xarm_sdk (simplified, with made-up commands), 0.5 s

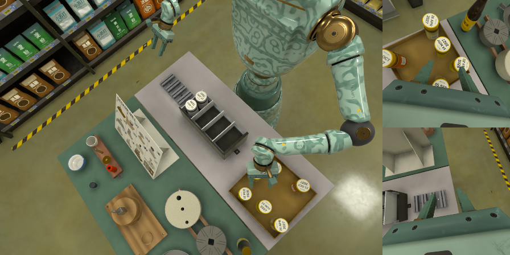R 410 -366 217, 64 1 -77, 1 -100 0, 50. L 490 424 167, 34 41 -85, 77 -64 0, 61. Base. Camera 656 395 1173, -11 -33 -94, -76 64 -13
right.set_servo_cartesian([409.9, -366.3, 216.7, -180.0, -39.9, 0.4])
right.set_gripper_position(384)
left.set_servo_cartesian([490.4, 424.5, 167.0, -179.8, -32.0, 50.0])
left.set_gripper_position(474)
base.move(0.0, 0.0, 0.0)

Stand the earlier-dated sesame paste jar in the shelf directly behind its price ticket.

right.set_servo_cartesian([410.0, -366.5, 216.6, -180.0, -39.8, 0.4])
left.set_servo_cartesian([512.1, 536.2, 141.2, -180.4, -37.0, 29.5])
base.move(0.1, 0.0, 0.0)
